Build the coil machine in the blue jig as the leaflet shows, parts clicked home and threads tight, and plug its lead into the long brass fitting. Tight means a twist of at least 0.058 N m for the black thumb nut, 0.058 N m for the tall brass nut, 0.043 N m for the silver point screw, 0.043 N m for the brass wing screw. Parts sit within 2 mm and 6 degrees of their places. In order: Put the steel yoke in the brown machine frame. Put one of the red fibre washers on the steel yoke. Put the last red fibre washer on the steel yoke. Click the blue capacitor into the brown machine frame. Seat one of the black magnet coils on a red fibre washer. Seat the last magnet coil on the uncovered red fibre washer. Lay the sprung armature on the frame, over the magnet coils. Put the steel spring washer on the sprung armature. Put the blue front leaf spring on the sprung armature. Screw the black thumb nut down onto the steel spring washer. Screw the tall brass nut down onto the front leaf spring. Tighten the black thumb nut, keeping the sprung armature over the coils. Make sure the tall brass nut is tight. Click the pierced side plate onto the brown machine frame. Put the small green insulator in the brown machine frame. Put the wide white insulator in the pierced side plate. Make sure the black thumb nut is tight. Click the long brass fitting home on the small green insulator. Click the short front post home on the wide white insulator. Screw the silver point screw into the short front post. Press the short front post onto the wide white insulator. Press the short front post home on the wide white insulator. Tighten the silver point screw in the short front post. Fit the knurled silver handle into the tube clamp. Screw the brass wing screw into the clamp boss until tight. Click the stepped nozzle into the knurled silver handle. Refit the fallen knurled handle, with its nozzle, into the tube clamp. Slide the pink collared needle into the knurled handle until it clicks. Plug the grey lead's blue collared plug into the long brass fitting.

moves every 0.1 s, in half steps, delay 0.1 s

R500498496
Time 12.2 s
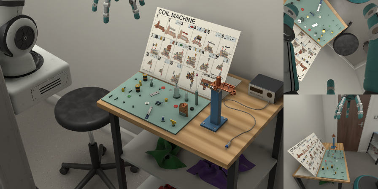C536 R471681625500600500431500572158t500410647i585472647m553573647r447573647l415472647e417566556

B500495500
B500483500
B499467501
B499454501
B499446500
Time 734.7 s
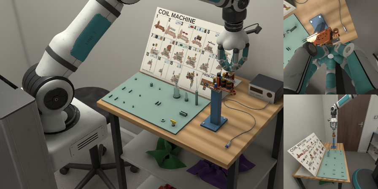C536 R565722585499600499434499425007t500489646i510497646m507509646r493510646l488496646e483621539

R496500498500508500500
hold
Rt501511494m488488490r509487491l515504491
Rt500506497i491503495m494494496r504494496l507502496
Rt500499500i500500501m500499500r501500500l500501500
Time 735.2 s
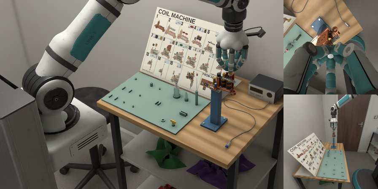C536 R565722584499600499427499431007t500489646i510496646m507509646r493510646l488496646e482620539

Ri501500500m501500500r500501500l499500500
Rm501501500
Rt500500499i501500499r500501499l499500499
Rt500499499i501500499m501501499r499501499
Rt500496499i504499499m502503499r498503499l496499499
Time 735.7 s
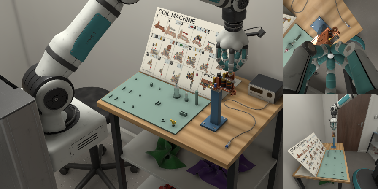C536 R565722585499600499427499431011t500487646i513496647m509511647r492511646l487495646e482620539

R500498498t500496500m502504499r498503500l497499500
Ri503499500m501502500
Rt500499501i502499501m501502501r499501501
R498498498500474500500t500499501r499501501l499500501
R498498498500432500500i501500501
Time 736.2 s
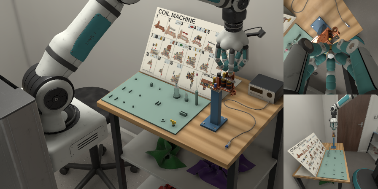C536 R565723585499600499429499430019t500482646i516495646m511514646r490514646l484495645e483621539

R498498498500402500500
R500498498502394500500i501500500
R500498498502394500500
R500498498500394500500m500501500
R498498500500394500500
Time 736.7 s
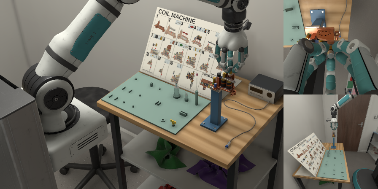C536 R565723584500600499511499401020t500482647i517494647m511514646r490515646l483495646e482620539

R498498500500394500500
R498498498500394500500
R498498496500394500500
R500498498500394500500
R500498498500394500500
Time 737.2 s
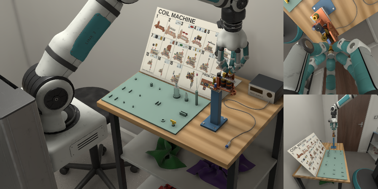C536 R565723585501600499588499453020t500482647i518494647m511515646r490515646l483495646e482620539

R498498498500394500500
R498498498500394500500
R498498498500394500500
R498500498500394500500
R500498498500394500500
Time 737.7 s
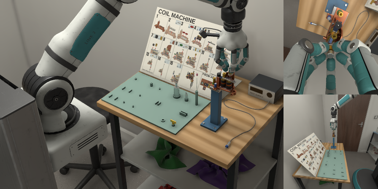C536 R565722585501600500588499548020t500482647i518494647m511515646r490515646l483495646e482620539

R500498498500394502500
R498498496500394500500
R498500496500394500500
R498498498500394500500
R500498498500394500500
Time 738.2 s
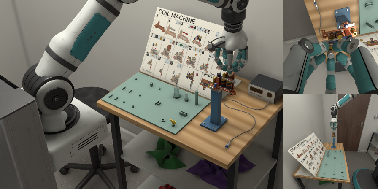C536 R565723585500600501519499598020t500482647i518494647m511515646r490515646l483495646e482620539

R500498498500394500500
R498498498500396500500
R498498498500396500500
R500496498500394500500
R500498498500394500500
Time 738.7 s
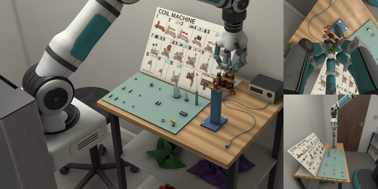C536 R565723585499600500430499571020t500482647i518494647m511515646r490515646l483495646e482620539

R498498498502394500500
R498498500502394500500
R498498498500406498500
R498498498500446498500
R498498498500482500500
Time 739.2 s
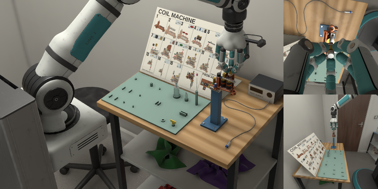C536 R565723585500600500402500479020t500482647i518494647m511515646r490515646l483495646e482620539

R500498498
hold
Rt500502500i498501500m499498500r501498500l502500500
Rt500505500i495501500m497496500r502496500l504501500
Rl504501500
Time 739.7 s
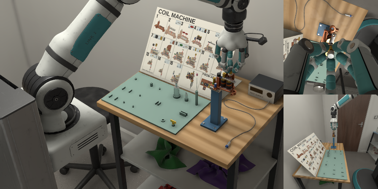C536 R565723585499600500403499476019t500483647i517495647m510514647r490514646l484495646e483621539

Rt500505500i495502500m497496500r503496500l504502500
Rt500505500i495502500m497496500r503496500l505502500
Rt500500499i495502500m497496500r503496500
Rt500502499i497501499m498498499r501498499l502500499
Rt500507496i491503494m494492494r506493494l509503494
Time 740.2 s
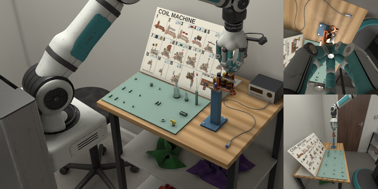C536 R565722585499600500403499476010t500487647i512496648m508511648r492510648l488496648e482620539

Rt500512494i485505489m491487490r509488490l515505490
Rt500514492i482506487m489485488r511485488l518506488
hold
hold
R498498498500508500500
R498498498500522500500i483505489
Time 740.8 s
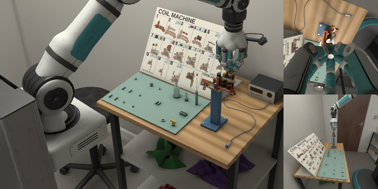C536 R565723585499600500403499477007t500488646i511496646m507510646r493509646l489496646e483621539

R498498498500554500500
R498498498500586500500
R500498498500602500500
R500498498500604500500
R498498498500604500500
